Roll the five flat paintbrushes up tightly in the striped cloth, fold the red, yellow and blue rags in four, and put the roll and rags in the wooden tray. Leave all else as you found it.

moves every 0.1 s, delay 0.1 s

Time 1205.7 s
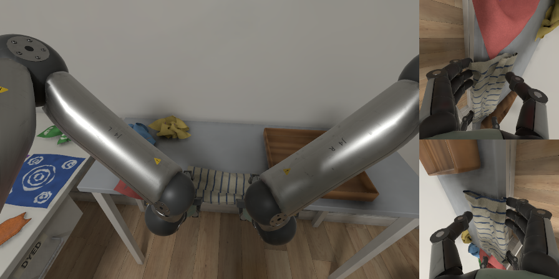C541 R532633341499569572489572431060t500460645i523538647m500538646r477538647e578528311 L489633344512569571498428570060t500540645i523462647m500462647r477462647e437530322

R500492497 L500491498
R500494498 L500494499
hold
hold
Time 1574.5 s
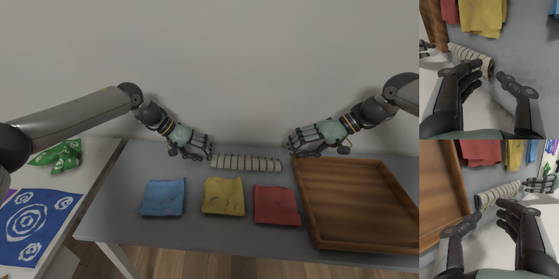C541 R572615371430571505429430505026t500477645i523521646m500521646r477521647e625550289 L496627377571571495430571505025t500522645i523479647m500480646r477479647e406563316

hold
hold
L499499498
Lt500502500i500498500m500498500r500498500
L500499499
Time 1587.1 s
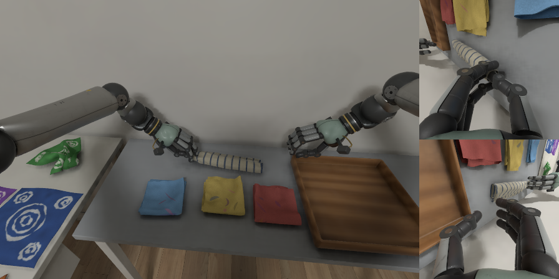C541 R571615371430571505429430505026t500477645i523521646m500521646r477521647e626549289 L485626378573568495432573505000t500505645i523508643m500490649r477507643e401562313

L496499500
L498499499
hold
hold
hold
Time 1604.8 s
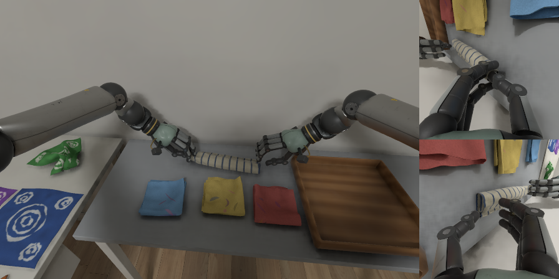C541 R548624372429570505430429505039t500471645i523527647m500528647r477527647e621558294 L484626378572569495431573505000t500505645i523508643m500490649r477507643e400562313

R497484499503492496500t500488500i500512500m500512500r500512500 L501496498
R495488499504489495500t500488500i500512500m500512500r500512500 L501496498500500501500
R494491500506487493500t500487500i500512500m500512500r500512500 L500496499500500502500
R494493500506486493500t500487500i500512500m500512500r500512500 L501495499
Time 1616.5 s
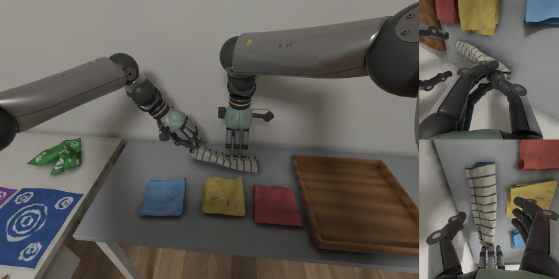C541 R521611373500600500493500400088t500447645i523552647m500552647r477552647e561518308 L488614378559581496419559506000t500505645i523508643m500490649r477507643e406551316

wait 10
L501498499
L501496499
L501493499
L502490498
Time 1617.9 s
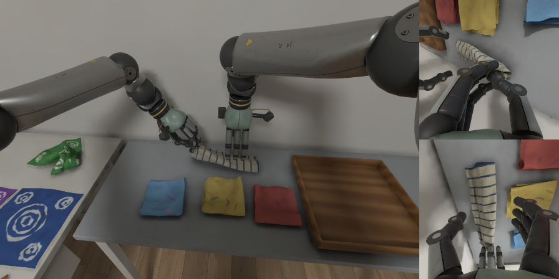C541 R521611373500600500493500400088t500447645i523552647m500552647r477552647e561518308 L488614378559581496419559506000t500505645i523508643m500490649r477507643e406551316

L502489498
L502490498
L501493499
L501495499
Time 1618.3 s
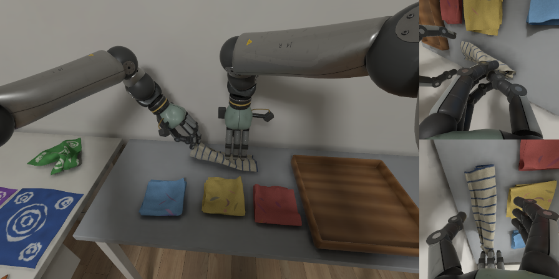C541 R521611373500600500493500400088t500447645i523552647m500552647r477552647e561518308 L489610378559581496419559506000t500505645i523508643m500490649r477507643e407549316

hold
hold
hold
hold
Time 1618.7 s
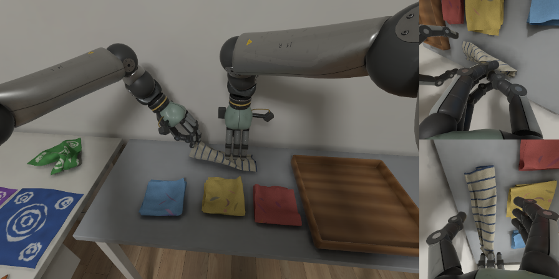C541 R521611373500600500493500400088t500447645i523552647m500552647r477552647e561518308 L489609378559581496419559506000t500505645i523508643m500490649r477507643e407549316

hold
hold
hold
hold
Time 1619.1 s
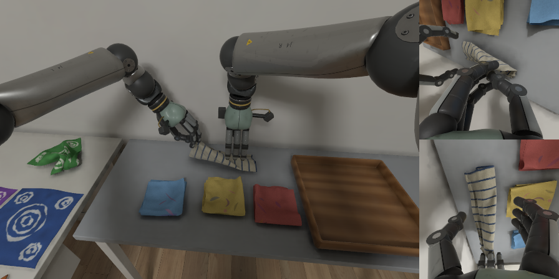C541 R521611373500600500493500400088t500447645i523552647m500552647r477552647e561518308 L489609378559581496419559506000t500505645i523508643m500490650r477507643e407549316

hold
hold
hold
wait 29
R499500499499500501500t500498500i500502500m500502500r500502500
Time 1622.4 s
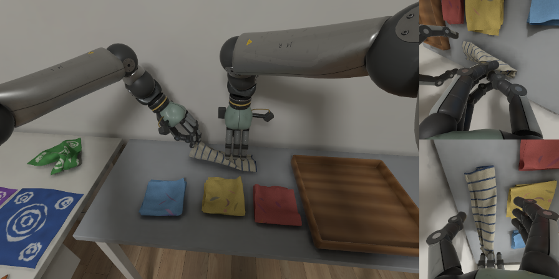C541 R521611373500600500493500400088t500447645i523552647m500552647r477552647e561518308 L489609378559581496419559506000t500505645i523508643m500490650r477507643e407549316

R498502501499500502500t500494500i500505500m500505500r500506500
R495504503498500504500i500506500m500506500
R492506504497500507500
R489508505496500508500
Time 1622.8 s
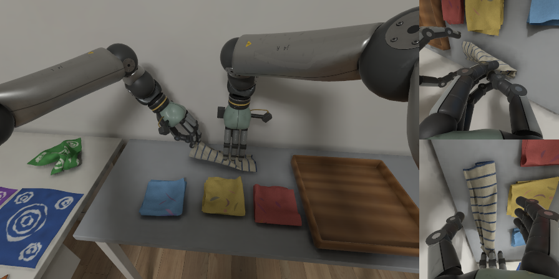C541 R519612374496600498493497400097t500442645i523557647m500557647r477557647e560520309 L489609378559581496419559506000t500505645i523508643m500490650r477507643e407549316

R488509506495499509500
R488510506495499509500
R489512505496500509500
R491514503497500507500
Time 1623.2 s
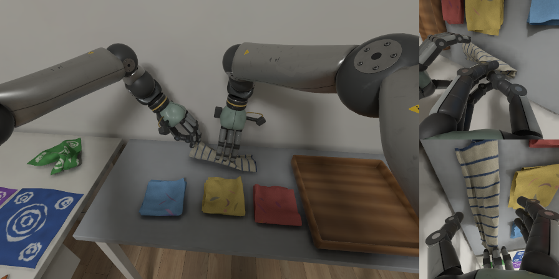C541 R514617377483598490495489401099t500441645i523558647m500558647r477557647e557527312 L489609378559581496419559506000t500505645i523508643m500490650r477507643e407549316

R493516502497499505500
R494517500497499504500
R495517499498500504500
R497515499
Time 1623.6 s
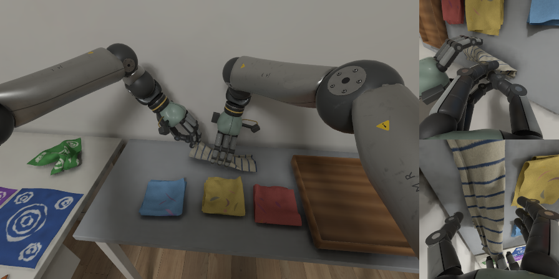C541 R510624378476596485497484401099t500441645i523558647m500558647r477557647e554535314 L489609378559581496419559506000t500505645i523508643m500490650r477507643e407549316

R499514498500500501500
R500510498
R500505498
R500501498
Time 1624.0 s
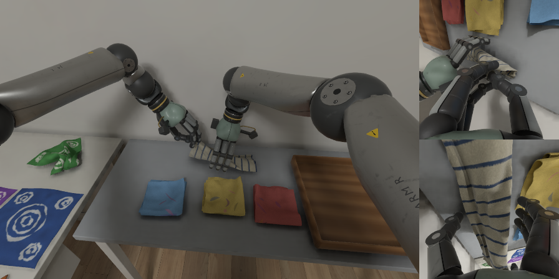C541 R509629378475595484497483402099t500441645i523558647m500558647r477557647e554540315 L489609377559581496419559506000t500505645i523508643m500490650r477507643e407549316

hold
hold
R502499498
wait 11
R500499497
R499500497
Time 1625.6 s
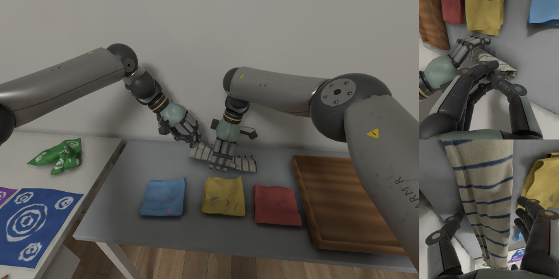C541 R509630378475595484497483401099t500441645i523558647m500558647r477557647e554540315 L489609378559581496419559506000t500505645i523508643m500490650r477507643e407549316

R499500496
R498500495
R497500494
R497500494
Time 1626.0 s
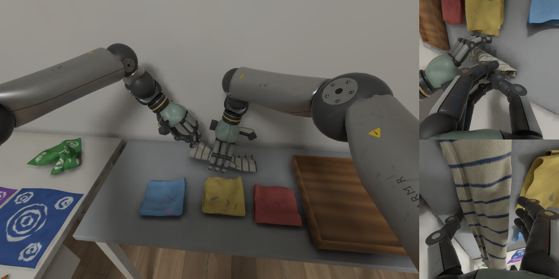C541 R508630377475596484497483401099t500441645i523558647m500558647r477557647e554540315 L489609378559581496419559506000t500505645i523508643m500490650r477507643e407549316

R497500494
R498500494500500499500
R498499494
R498499493
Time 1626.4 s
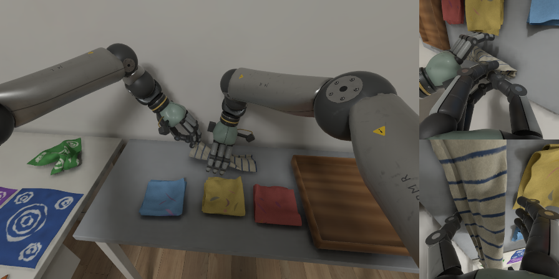C541 R506630376475596484497483401099t500441645i523558647m500558647r477557647e555540315 L489609378559581496419559506000t500505645i523508643m500490650r477507643e407549316

R499499493
R500500492
R501500492
R501499493
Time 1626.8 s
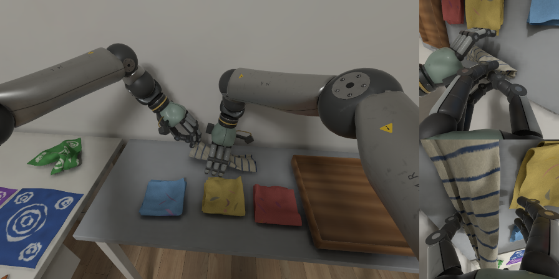C541 R505631373476596484497483401099t500441645i523558647m500558647r477557647e557538315 L489609378559581496419559506000t500505645i523508643m500490650r477507643e407549316

R500499493
R500499492
R500499492
R501499493
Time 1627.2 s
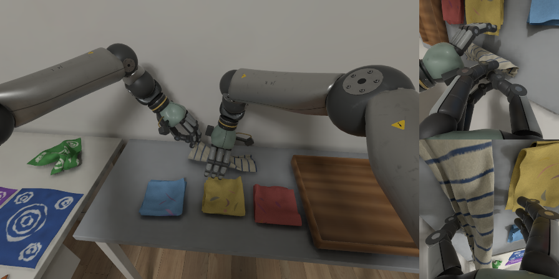C541 R505630371476596484497483401099t500441645i523558647m500558647r477557647e559537314 L489609378559581496419559506000t500505645i523508643m500490650r477507643e407549316

R501499493
R500499493
R500499495
R501499496
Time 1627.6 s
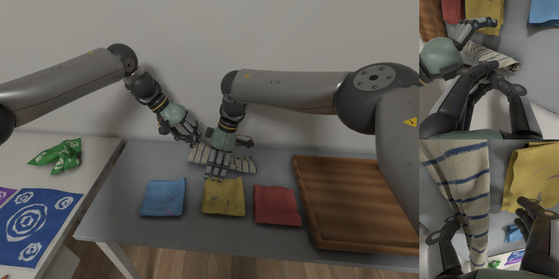C541 R505631368476596484497483401099t500441645i523558647m500558647r477557647e562536314 L489609378559581496419559506000t500505645i523508643m500490650r477507643e407549316

hold
hold
hold
hold
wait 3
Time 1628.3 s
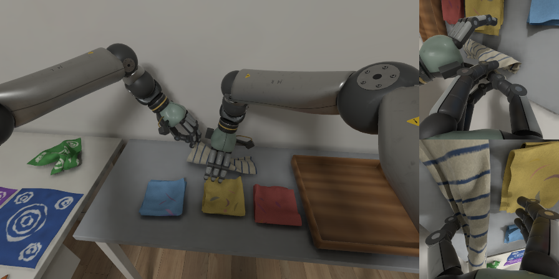C541 R505631368476596484497483402099t500441645i523558647m500558647r477557647e563536314 L489609378559581496419559506000t500505645i523508643m500490650r477507643e407549316

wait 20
R501499497
hold
R500499496 L500499498
R500499494 L500500498
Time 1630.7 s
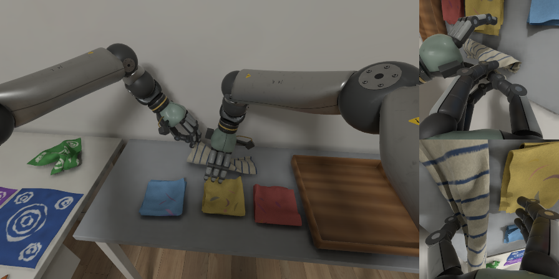C541 R505630367476596484497483402099t500441645i523558647m500558647r477557647e563536314 L489609378559581496419559506000t500505645i523508643m500490650r477507643e407549316

R500499493 L499500499
R499499493500500501500 L499500499
R499499493 L499500499
R500500492
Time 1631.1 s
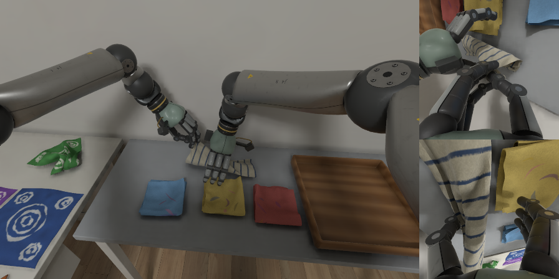C541 R504630365475596484497483402099t500441645i523558647m500558647r477557647e565536314 L488609378559581496419559506000t500505645i523508643m500490650r477507643e406549316

R500499493 L500500499
R500499494t500499500
R500499495 L500500499
hold
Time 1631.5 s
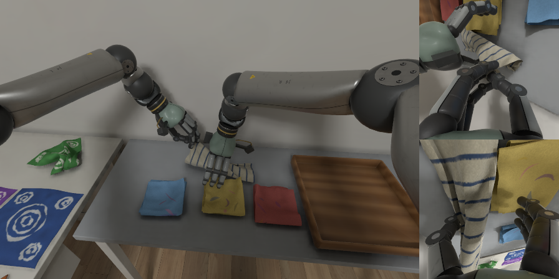C541 R504631362475595484497483402100t500440645i523558647m500558647r477557647e567535314 L488610378559581496419559506000t500505645i523508643m500490650r477507643e406549316

R501499498
L500499498
hold
hold
hold
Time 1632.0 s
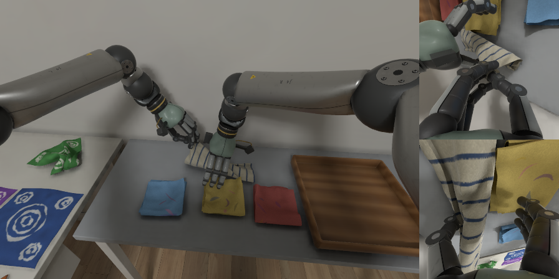C541 R504630362475595484497483402101t500440645i523558647m500558647r477557647e568535314 L487610378559581496419559506000t500505645i523508643m500490650r477507643e406549316

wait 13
Rt500501500
hold
Rt500501499
hold
hold
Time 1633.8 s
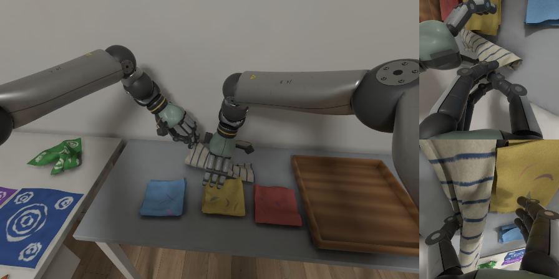C541 R504631362475595484497483402100t500441645i523558647m500558647r477557647e567535314 L487610378559581496419559506000t500505645i523508643m500490650r477507643e406549316

hold
hold
hold
Rt500500501
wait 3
R501499501
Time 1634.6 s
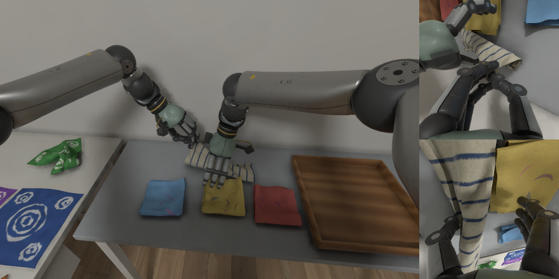C541 R504631362475595484497483402100t500440645i523558647m500558647r477557647e567535314 L487610378559581496419559506000t500505645i523508643m500490650r477507643e406549316

R502499505
R504499511501499500500 L501499499
R506498516
R508494518
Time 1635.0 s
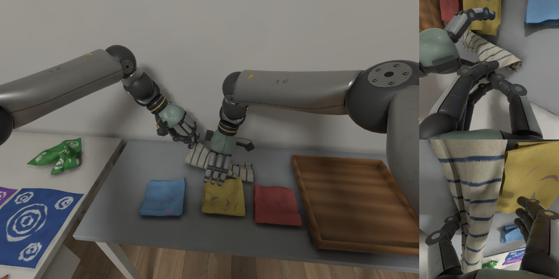C541 R505630366475596485498483401100t500441645i523558647m500558647r477557647e565536314 L487610378559581496419559506000t500505645i523508643m500490650r477507643e406549316

R511489517
R514483511
R516480503501501499500
R517479497502501497500
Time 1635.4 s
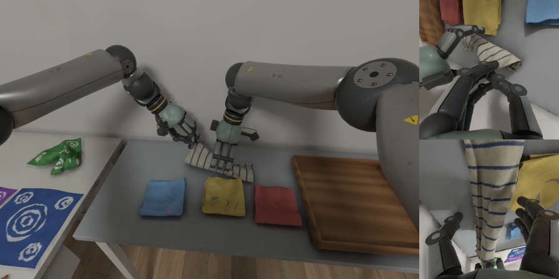C541 R510625372475596485498484401100t500441645i523558647m500558647r477557647e561535314 L487610378559581496419559506000t500505645i523508643m500490650r477507643e406549316

R517479494503501495500
R517479493504501495500
R518480492504501494500
R519481491504500492500
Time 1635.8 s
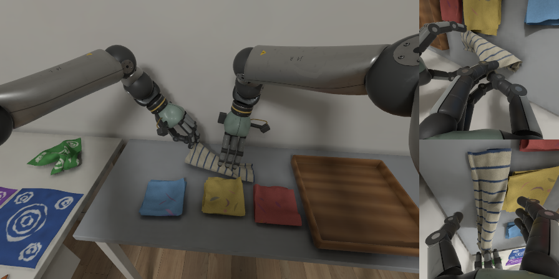C541 R517616371481598490495489401100t500441645i523558647m500558647r477557647e567527312 L487610378559581496419559506000t500505645i523508643m500490650r477507643e406549316

R519483490505500490500
R518486490505501490500
R516488491505501492500
R512492494503500494500
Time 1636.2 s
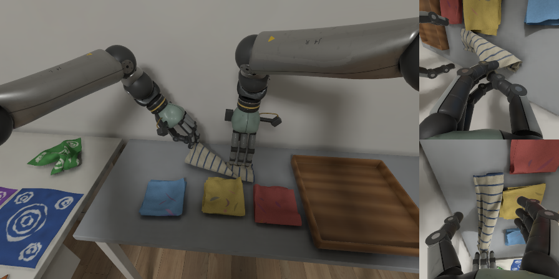C541 R525610368495600498493497400100t500441645i523558647m500558647r477557647e571518308 L487610378559581496419559506000t500505645i523508643m500490650r477507643e406549316

R508495496502500496500
hold
hold
R501499498
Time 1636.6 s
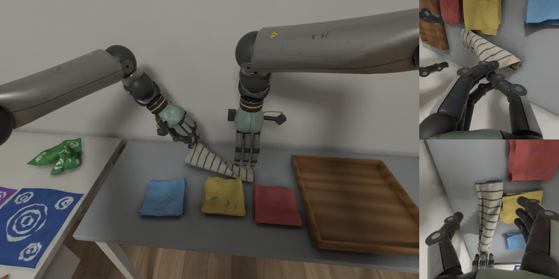C541 R528608367499600501493501400100t500441645i523558647m500558647r477557647e572515306 L487610378559581496419559506000t500505645i523508643m500490650r477507643e406549316

hold
hold
hold
hold
hold
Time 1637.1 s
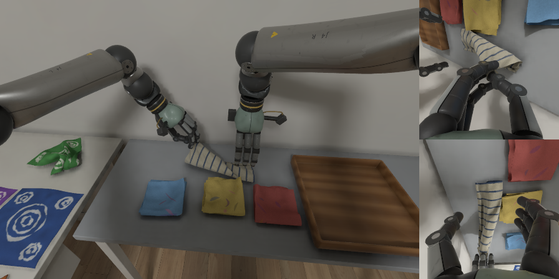C541 R528608367499600501493501400100t500441645i523558647m500558647r477557647e572515306 L487610378559581496419559506000t500505645i523508643m500490650r477507643e406549316

hold
hold
L501500500
L501501501501500500500
L502503503502500500500
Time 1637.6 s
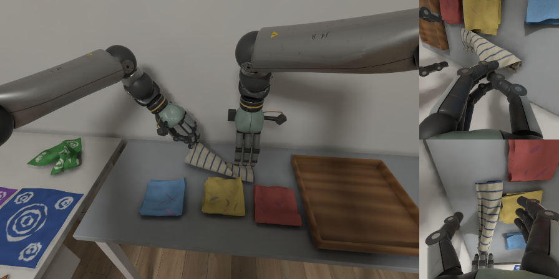C541 R528608367499600501493501400100t500441645i523558647m500558647r477557647e572515306 L487610378559581496419559506000t500505645i523508643m500490650r477507643e406549316

L502504506503500500500
L503505508504500500500
L503506508504500500500
L503508508504500500500
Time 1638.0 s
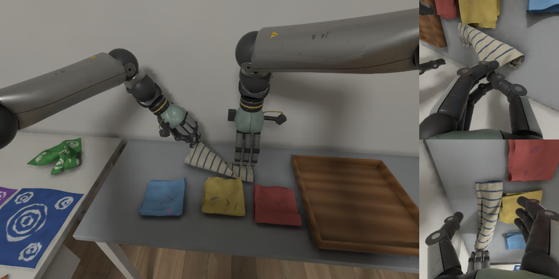C541 R528608367499600501493501400100t500441645i523558647m500558647r477557647e572515306 L488613381559581500420559509000t500505645i523508643m500490650r477507643e407550316

L502508508504500500500
L503508508505500499500
L503509507505499499500
L503510506504499499500
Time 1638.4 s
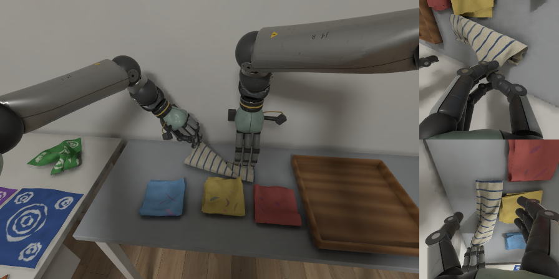C541 R528608367499600501493501400100t500441645i523558647m500558647r477557647e572515306 L489617385559580505420558513000t500505645i523508643m500490650r477507643e408552317

L502510506504500500500
L503510505504500500500
L503511503504500500500
L502510502504500500500
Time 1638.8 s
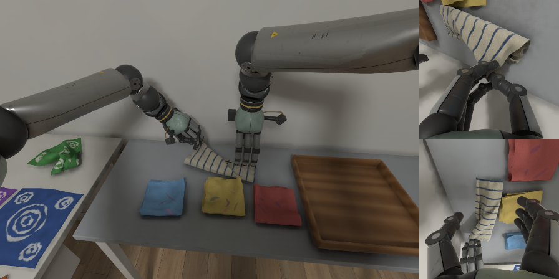C541 R528608367499600501493501400100t500441645i523558647m500558647r477557647e572515306 L490622388560580510420558515000t500505645i523508643m500490650r477507643e408555317

L502508502503500499500
L502506501502500499500
L501503500
L501500499
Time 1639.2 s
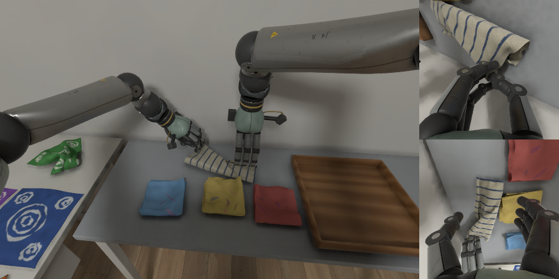C541 R528608367499600501493501400100t500441645i523558647m500558647r477557647e572515306 L491625390560579513420558518000t500505645i523508643m500490650r477507643e408558317

hold
hold
hold
hold
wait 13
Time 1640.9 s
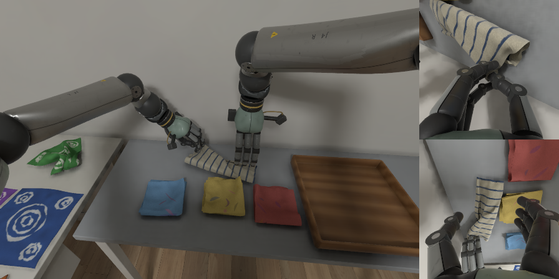C541 R528608367499600501493501400100t500441645i523558647m500558647r477557647e572515306 L491625390560579513420558518000t500505645i523508643m500490650r477507643e408558317

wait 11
L501500500
L501500501501500501500
L501501502
L501501503501500500500
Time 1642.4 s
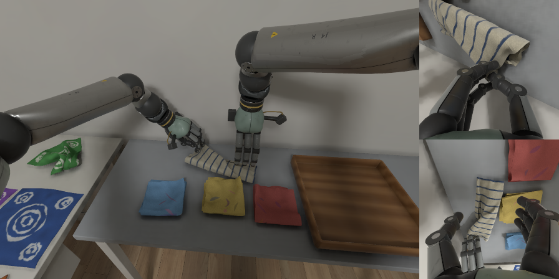C541 R528608367499600501493501400100t500441645i523558647m500558647r477557647e572515306 L491626390560579513420557518000t500505645i523508643m500490650r477507643e408558317

L502502503
L502502504501500500500
L502503504
L502504503501500500500
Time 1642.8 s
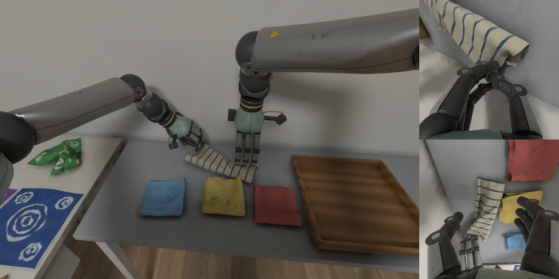C541 R528608367500600501493501400100t500441645i523558647m500558647r477557647e572515306 L491627392560579514420557519000t500505645i523508643m500490650r477507643e410559318

L502505501
L501504500501500500500
L501503499
hold
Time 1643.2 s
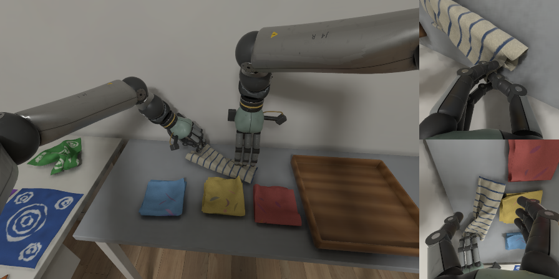C541 R528608367499600501493501400100t500441645i523558647m500558647r477557647e572515306 L492629393560579515420557519000t500505645i523508643m500490650r477507643e411560318

hold
hold
L500499499
hold
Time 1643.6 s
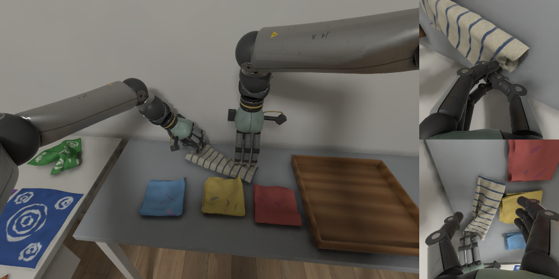C541 R528608367499600501493501400100t500441645i523558647m500558647r477557647e572515306 L492630393560579515420557519000t500505645i523508643m500490650r477507643e411560318

hold
hold
hold
hold
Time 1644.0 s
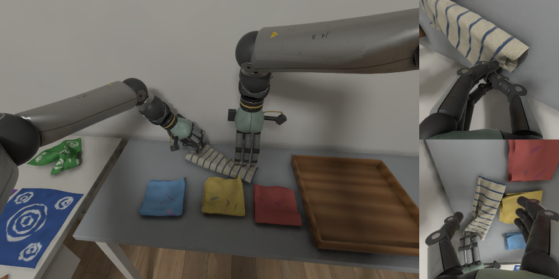C541 R528608367499600501493501400100t500441645i523558647m500558647r477557647e572515306 L492630393560579515420557519000t500505645i523508643m500490650r477507643e411560318

hold
Lt500487493i500499500m500515493r500499500
Lt500497496i500490502m500507495r500491502
Lt500510499i500479504m500497497r500482503
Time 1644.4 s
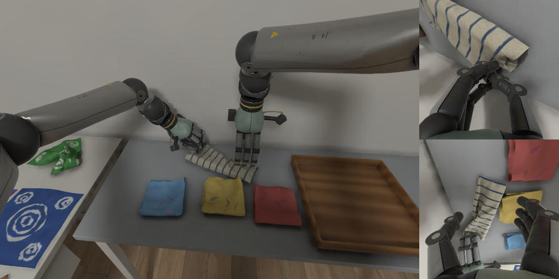C541 R528608367499600501493501400100t500441645i523558647m500558647r477557647e572515306 L492630393560579515420557519000t500505645i523508643m500490649r477507643e411560318

Lt500516501i500482503m500492498r500477503
Lt500517502i500482502m500491499r500481502
Lt500511501r500489501
Lt500505500m500497500
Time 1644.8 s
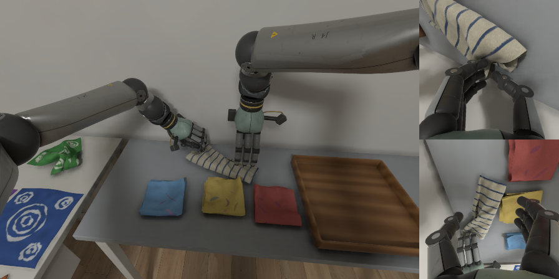C541 R528608367499600501493501400100t500441645i523558647m500558647r477557647e572515306 L492630393560579515420557519015t500516645i523488646m500484647r477486646e411560318

Lt500501500
hold
hold
hold
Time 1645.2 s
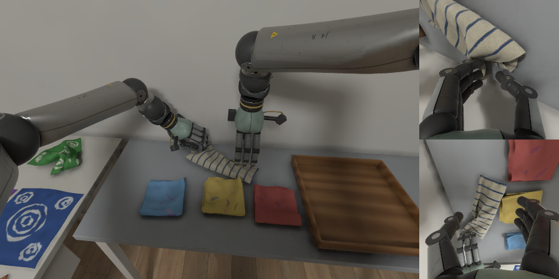C541 R528608367499600501493501400100t500441645i523558647m500558647r477557647e572515306 L492630393560579515420557519022t500521645i523482647m500481647r477481647e411560318

L501498499
L501497499
hold
L501497498
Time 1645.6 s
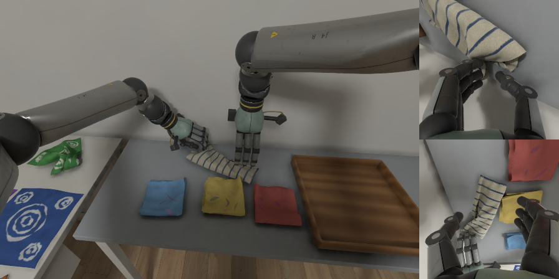C541 R528608367499600501493501400100t500441645i523558647m500558647r477557647e572515306 L492629394560579515420557519022t500521645i523481647m500481647r477481647e411560318

hold
L500497499
hold
hold
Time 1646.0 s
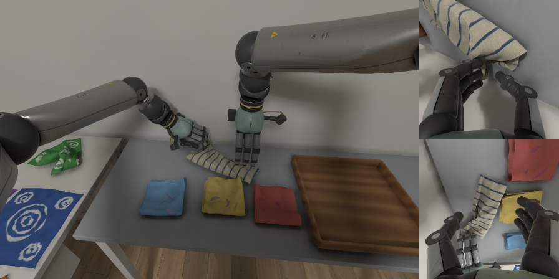C541 R528608367499600501493501400100t500441645i523558647m500558647r477557647e572515306 L492629393560579515420557519022t500521645i523481647m500481647r477481647e411560318

hold
L498499499
L495498499
L491497499
L486496499
